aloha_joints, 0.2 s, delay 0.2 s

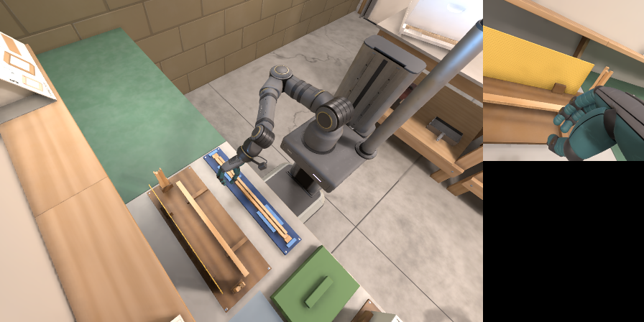R joints 93 93 90 135 -131 64 87, 478 -80 124, 26 26 -93, 85 -52 9, 13, tips 14 29 103, 19 55 105, 5 54 104. Torso joints 576. Base. Camera 700 190 892, -36 -35 -87, -77 63 6
[1.631, 1.631, 1.567, 2.348, -2.278, 1.113, 1.524, 0.16, 0.014, 0.029, 0.103, 0.019, 0.055, 0.105, 0.005, 0.054, 0.104, 0.576, 0.000, 0.000, 0.000]

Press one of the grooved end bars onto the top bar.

[1.324, 1.554, 1.714, 1.987, -2.249, 1.474, 1.853, 0.34, 0.013, 0.019, 0.105, 0.020, 0.059, 0.105, 0.005, 0.059, 0.106, 0.578, 0.000, 0.000, 0.000]
